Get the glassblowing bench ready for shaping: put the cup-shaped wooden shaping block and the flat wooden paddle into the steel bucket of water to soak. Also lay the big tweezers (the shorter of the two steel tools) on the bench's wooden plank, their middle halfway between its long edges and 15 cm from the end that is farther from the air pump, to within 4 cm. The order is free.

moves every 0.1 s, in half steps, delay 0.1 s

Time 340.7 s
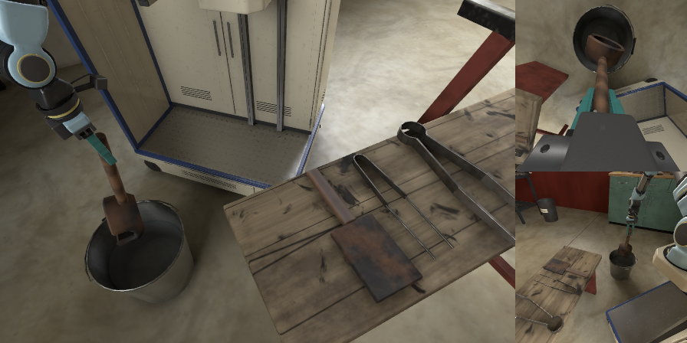C552 R407620358506600507430500571026e432482396

hold
hold
R500494500498500502500
R500494500
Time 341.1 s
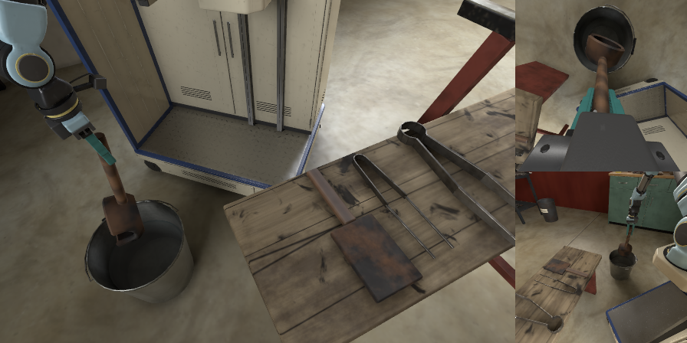C552 R407620358507600507430500571026e431482396

R500510498
R498536498
R498562498
R496580497
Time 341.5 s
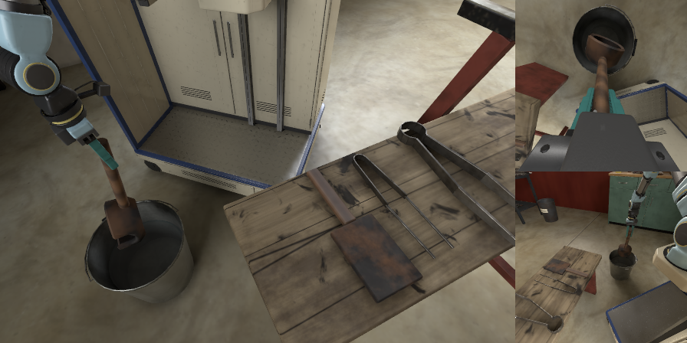C552 R406625358506600506430500571026e430485395

R497592494
R495596495
R498596496
R498596498
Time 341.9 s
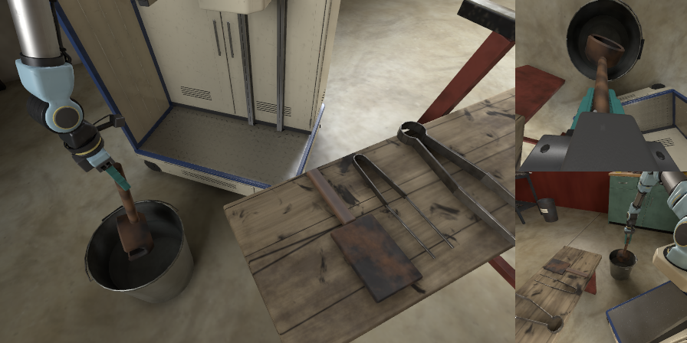C552 R406646357506600506430500571026e425501388

R502594502498500502500
R507590507497500504500
R514582512495500507500
R519572520495500507500
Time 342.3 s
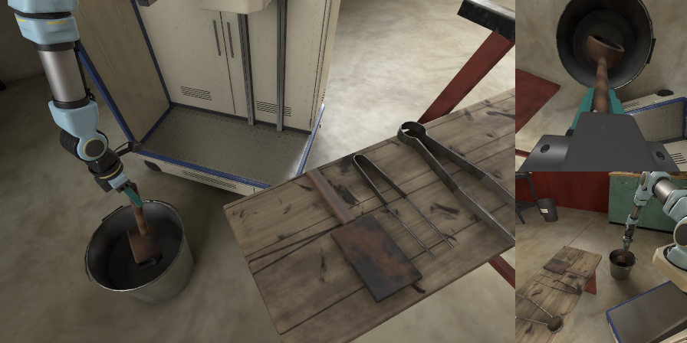C552 R406668357504600504430500571026e423518383

R525566525493500507500
R530562529493500507500
R534560532493500507500
R534558534493500507500
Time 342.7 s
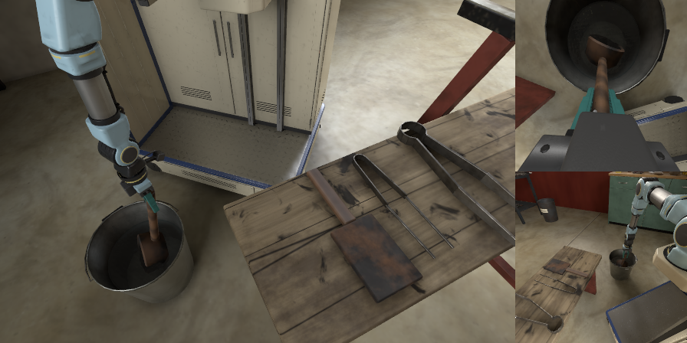C552 R412682362497600497430500571026e424529380

R530550533493500507500
R526540527495500505500
R518528518498500502528
R509516509
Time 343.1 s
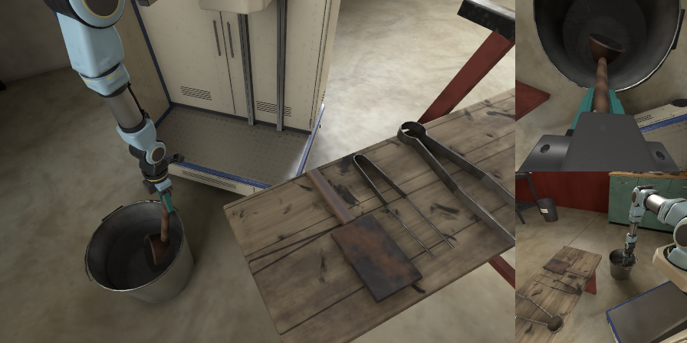C552 R418693368492599491430500571026e427539377

R504506503
hold
hold
hold
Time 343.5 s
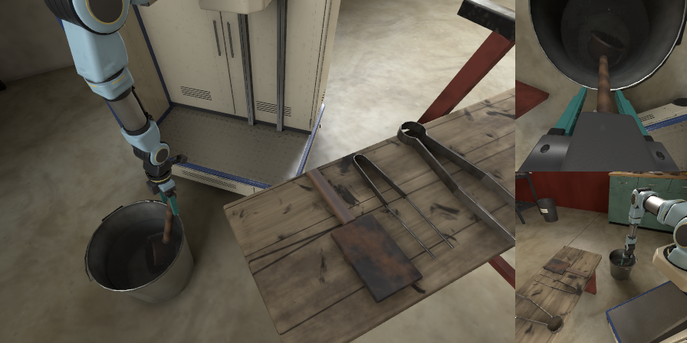C552 R419695369492599492430500571054e428541377

hold
hold
hold
hold
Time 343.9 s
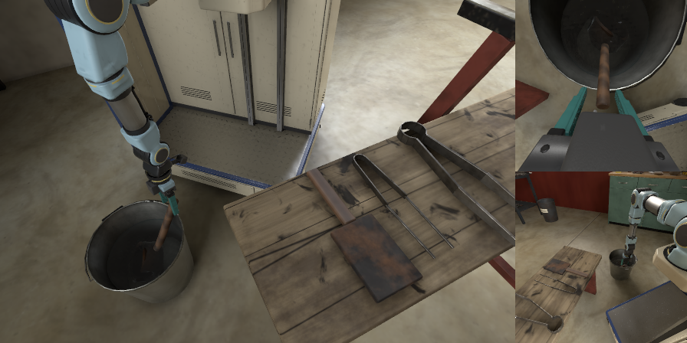C552 R419695369492599492430500571054e428541377

hold
hold
hold
R500470500
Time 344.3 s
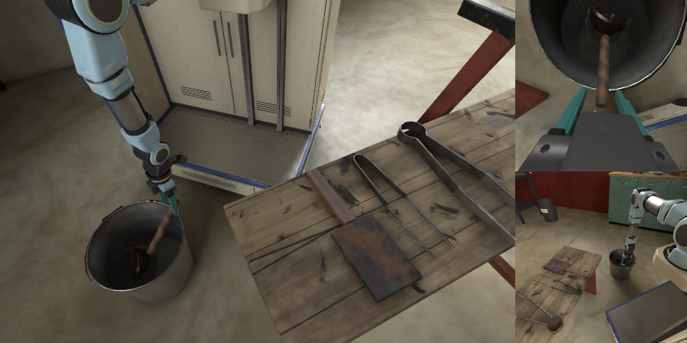C552 R419695369492599492430500571054e428541377

R502440502502500498500
R508416501504498498500
R518406500504496498500
R536404496504490498500
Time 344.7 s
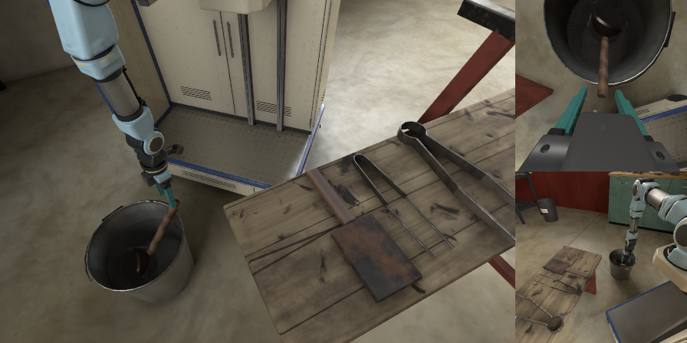C552 R420681369493600493429500571054e428530377

R554412493504484498500
R573426491504478498500
R585440489504474498500
R593446486504470498500
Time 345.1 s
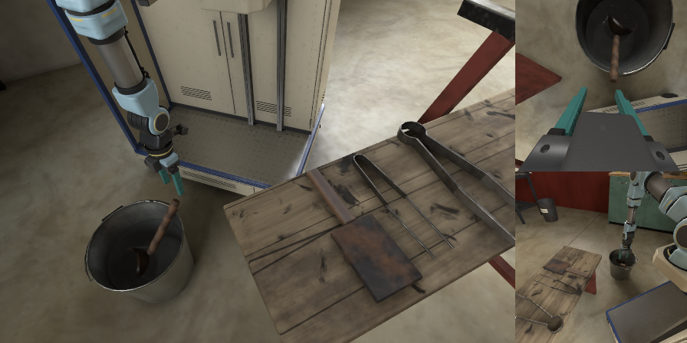C552 R433664368496600495420499561054e437512375

R593448486502470500500
R593448486502470500500
R593448486504470500500
R593448486504470498500
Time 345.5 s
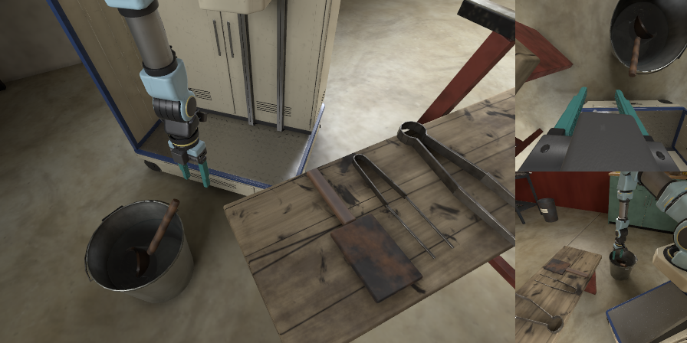C552 R452652365497600496409499541054e455500372

R593448486502470498500
R593448486502470498500
R595450488504470500500
R595452488504470500500
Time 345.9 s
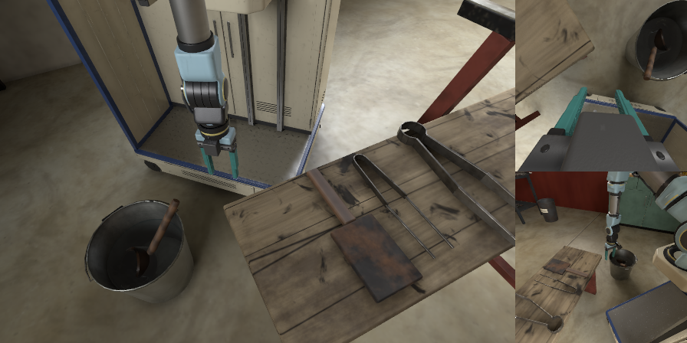C552 R473641362499600497402499520054e473489374

R597452486502470500500
R595456484502470498500
R599460484502468498500
R599468486502468500500
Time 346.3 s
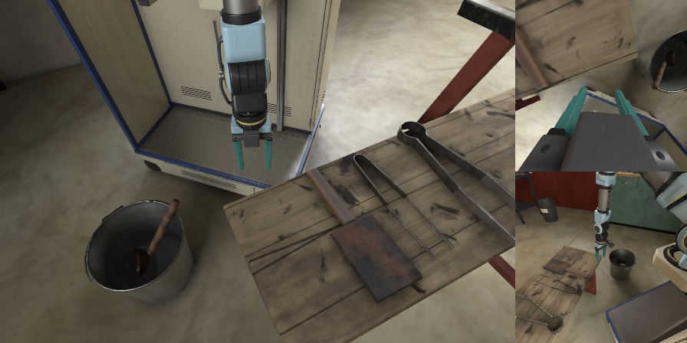C552 R493632358500600499400500497054e490481378

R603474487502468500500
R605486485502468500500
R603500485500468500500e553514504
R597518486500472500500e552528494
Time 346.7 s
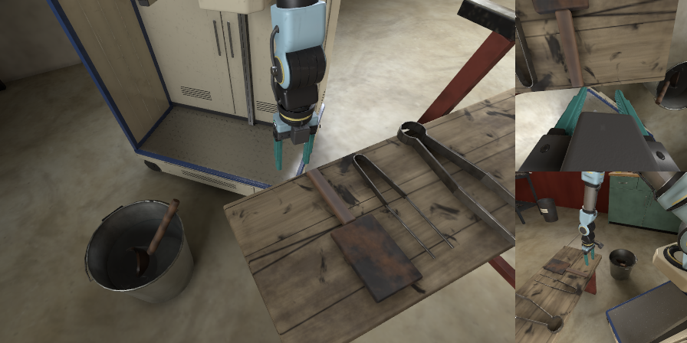C552 R516628355500600500404500473054e504478383

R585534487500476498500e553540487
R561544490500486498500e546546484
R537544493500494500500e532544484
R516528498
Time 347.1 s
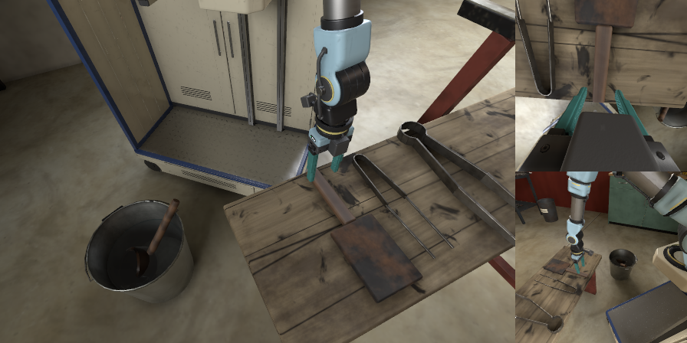C552 R531635352500600501409500459054e515486380

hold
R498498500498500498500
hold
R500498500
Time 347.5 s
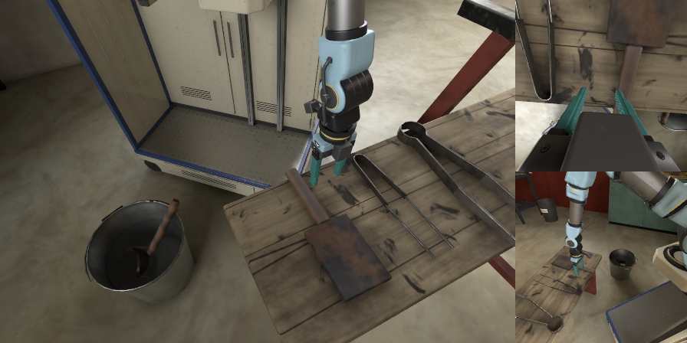C552 R533638352500600500409500458054e517490379

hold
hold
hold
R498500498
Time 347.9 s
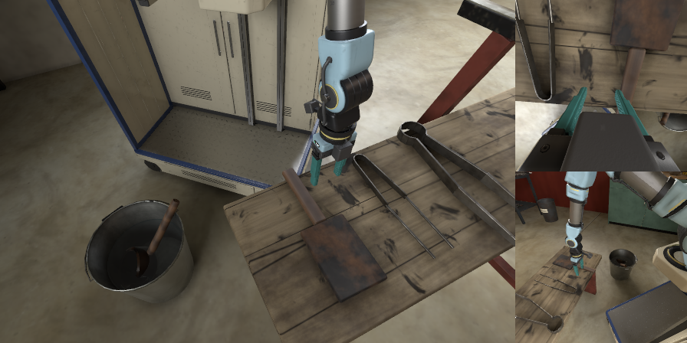C552 R533638352500600500409500458054e517490379

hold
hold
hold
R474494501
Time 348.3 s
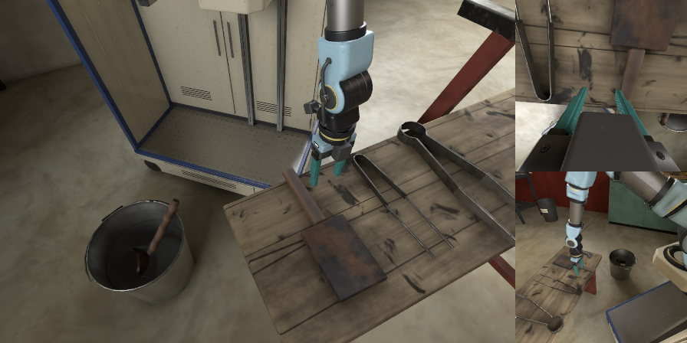C552 R533638352500600500409500458054e517490379

R448490502500502500500
R430490503
R426496503500502500500
R444518503
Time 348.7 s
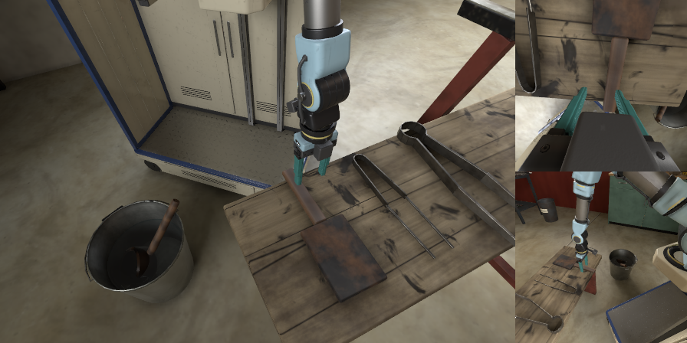C552 R521637352500600500409500459054e510488378

R472542501500502500500
R490546501
R498536500500500500460
R500520502500500500460
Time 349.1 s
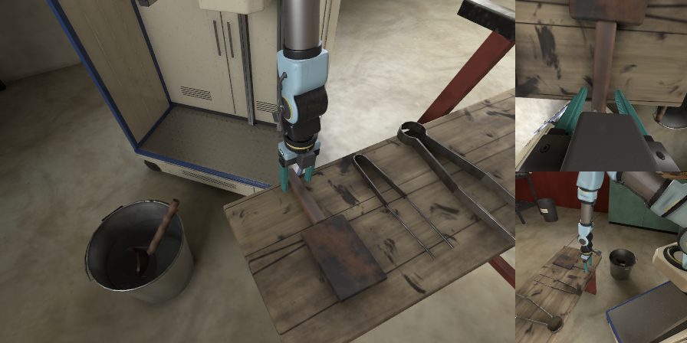C552 R516645353500600500408500460053e506493374

R500510502500500500460
R500502500500500500460
R500500500
hold
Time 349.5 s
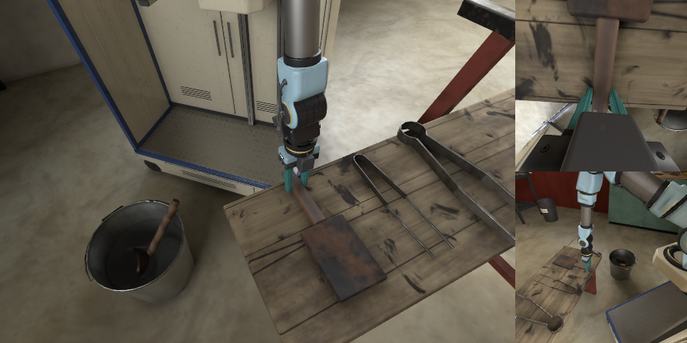C552 R516647353500600500408500460032e507496373

hold
R502474498
R501446496
R503416492
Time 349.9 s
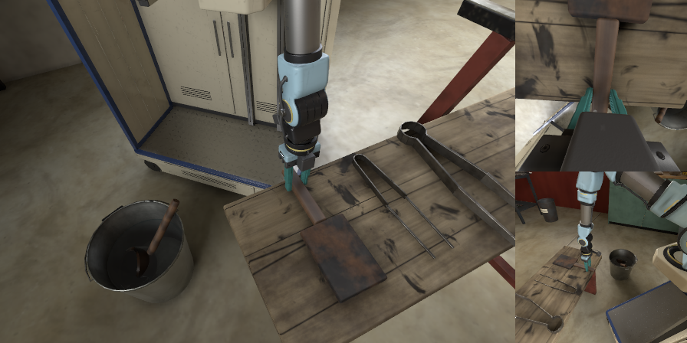C552 R516643352500600501408500460032e507494373

R504400487
R508390483
R509390479
R513390472
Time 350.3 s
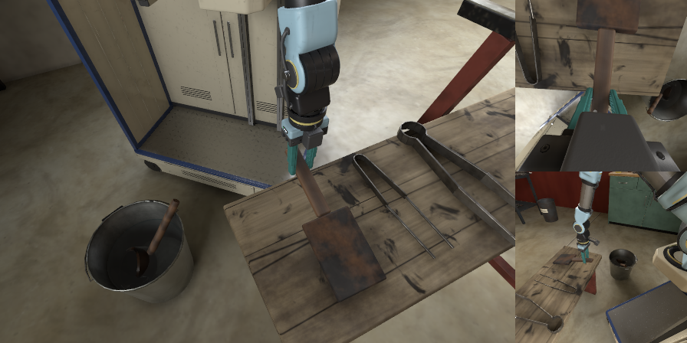C552 R517622349500600501408500460032e502479382

R514394466
R518396464
R515398462
R514394466
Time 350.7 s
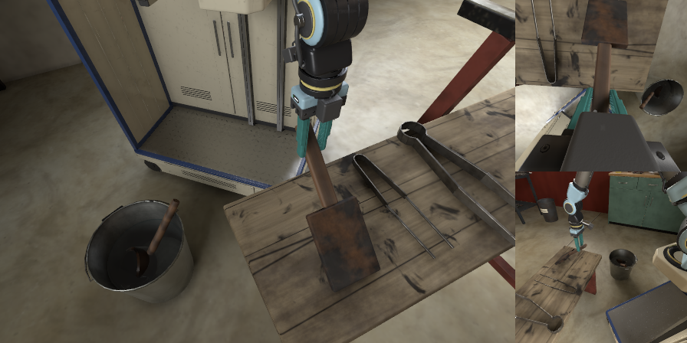C552 R520600342500600501408500461032e498467392

R513392472
R498392480
R487396492
R450420504500500502500
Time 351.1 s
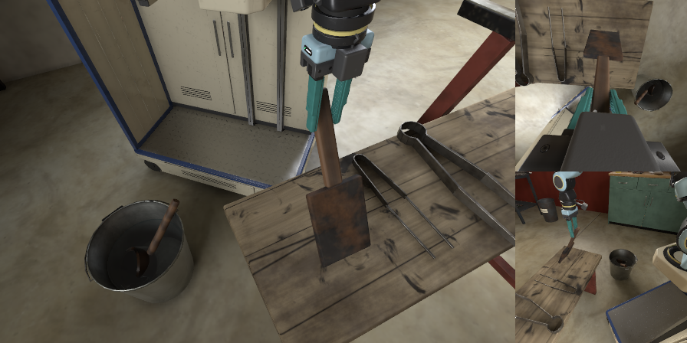C552 R521577337500600501408500460032e496459401

R415452513502498502500
R396478521504500501500
R392492523504500503500
R390498524
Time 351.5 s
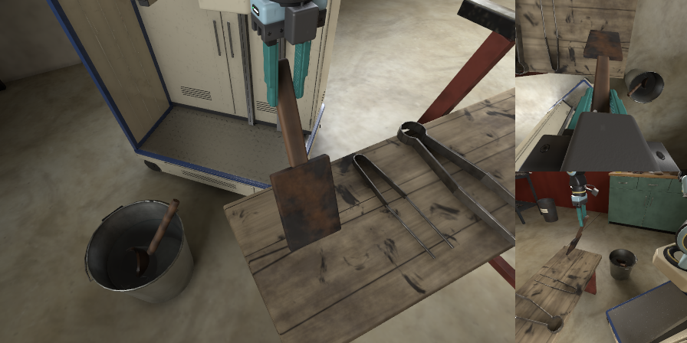C552 R503568340499600504408501460032e488453409

R388498524502498504500
R390498526504498503500
R390498526504500503500
R392496523504500503500
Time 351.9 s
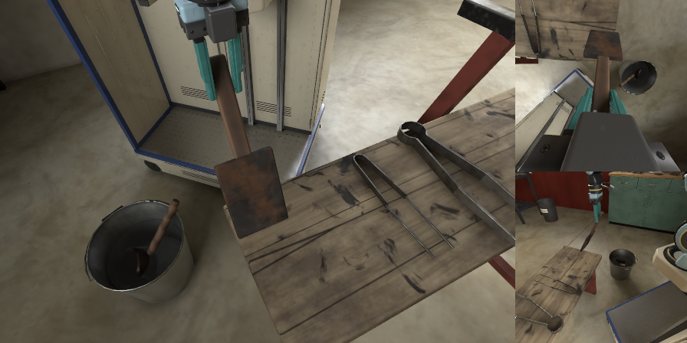C552 R480568345497600508409500459032e481451412

R390498524e459500509
R392504523504498501500
R390510526504498503500
R394518523504500503500
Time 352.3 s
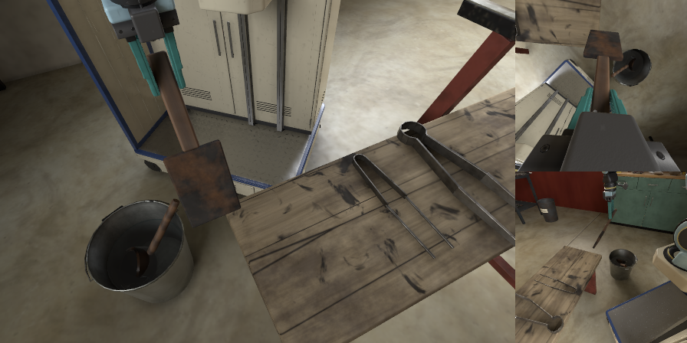C552 R456569351495599511409501458032e472451414

R394524523504500503500
R398534525504498503500
R400542524504498503500
R406552520504500503500
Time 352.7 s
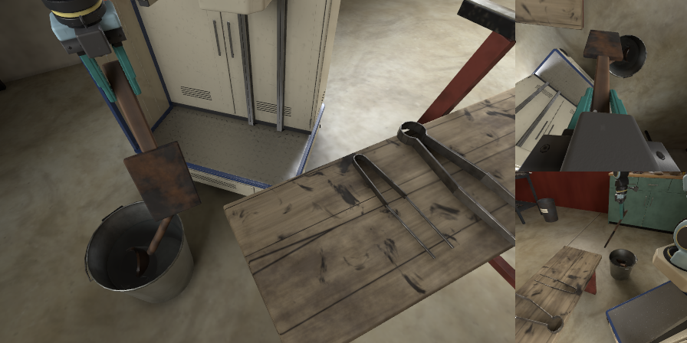C552 R434576356493599515409500458032e464454411

R410558519504500503500
R416566521504498501500
R418568520504498501500
R420570518504500503500
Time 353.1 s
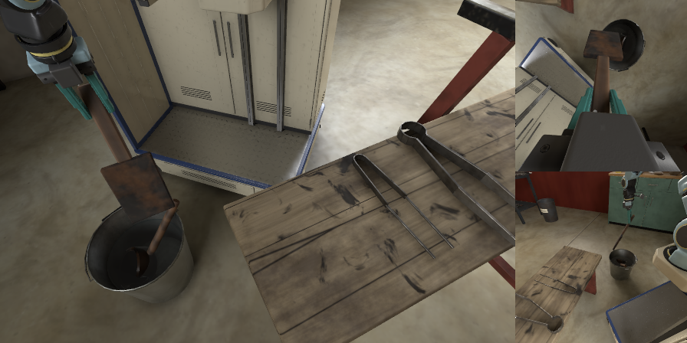C552 R415589360491598519410500457032e454462404

R422570518502500504500
R420572520504498501500
R420572518504498501500
R422572518504498503500
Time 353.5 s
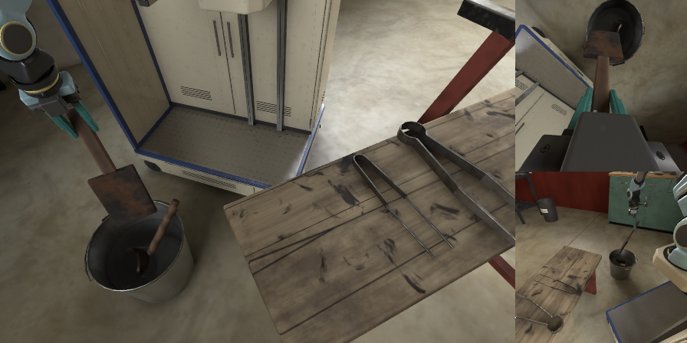C552 R397606364489597523410501456032e442474396

R424570518502498504500
R434560516502500502500
R449546512502500502500
R470524506
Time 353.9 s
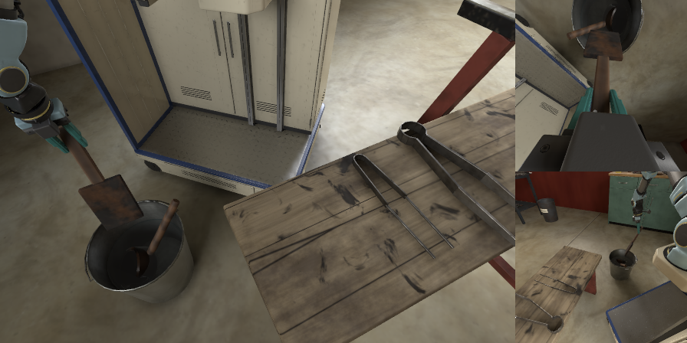C552 R382620368488596526410500456032e431488392

hold
hold
hold
R502526502502500500500
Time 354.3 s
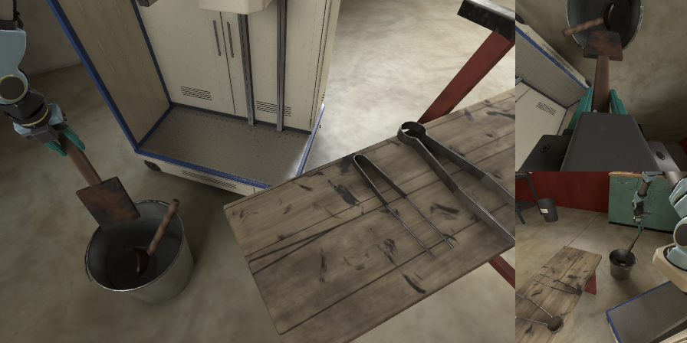C552 R379622368487596526410500456032e429492391

R502558502e486546482
R502584502504500501500e485566474
R502596502
R502604500502500502500
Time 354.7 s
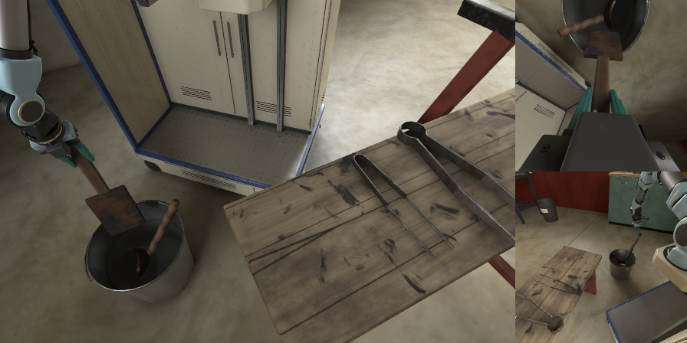C552 R380636368486595529410500456032e427500387

R502604502504500501500
R502606502
R500604504
R499600506496500499500
